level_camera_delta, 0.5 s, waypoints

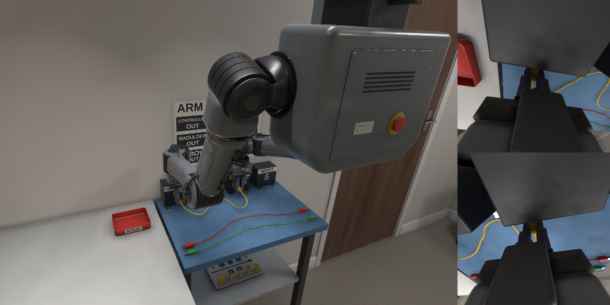R 78 670 1135, -1 100 1, 90 0 43, 15. L -168 670 1015, 0 100 0, 90 0 43, 15. Base. Camera 723, 2 40 91, 100 -5 0

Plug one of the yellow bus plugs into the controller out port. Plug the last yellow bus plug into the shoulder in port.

R498500505500500500485 L499500504500500500485 B500500500
